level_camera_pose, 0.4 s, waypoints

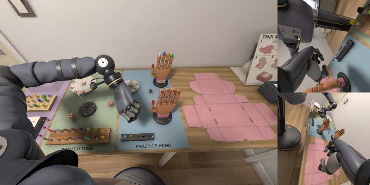R 514 273 159, 0 100 0, -92 0 40, 14, tips 17 26 106, 17 67 108, 7 44 74, -10 40 66, -21 39 59. L -7 411 238, 64 77 -2, -3 5 100, 7, tips 17 -31 106, 18 -63 108, 6 -43 74, -10 -40 66, -21 -39 59. Base. Head 19 50. Camera 550, 0 77 64, 100 0 0
R629568290500600500408500540014t500500500i500500500m500500500r500500500l500500500 L498603309564577498497505600007t500500500i500500500m500500500r500500500l500500500 B500500500 E500500

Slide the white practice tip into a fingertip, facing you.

Rm500500499 L488616297558582502496501600007t500501500l499500500
